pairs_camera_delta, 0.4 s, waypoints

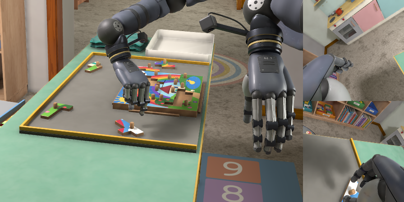R -41 19 1386, -4 93 37, 65 31 -70, 17, tips 15 25 125, 15 69 126, 7 44 74, -10 40 66, -21 39 60. L 182 52 888, -5 93 37, -2 -37 93, 96, tips 15 12 123, 21 -106 124, 4 -106 125, -13 -107 122, -28 -104 102. Base. Camera 595, 5 -93 -37

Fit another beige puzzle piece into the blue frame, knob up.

R: position x=-11 y=+19 z=-18 rotation rx=-0.5 ry=-1.4 rz=+0.2 thumb thumb_x=+0 thumb_y=+0 thumb_z=+0 index index_x=+0 index_y=+0 index_z=+0 middle middle_x=+0 middle_y=+0 middle_z=+0 ring ring_x=+0 ring_y=+0 ring_z=+0 little little_x=+0 little_y=+0 little_z=+0 | L: position x=-1 y=-1 z=+0 | base forward=+0 left=+0 turn_left=-0.1
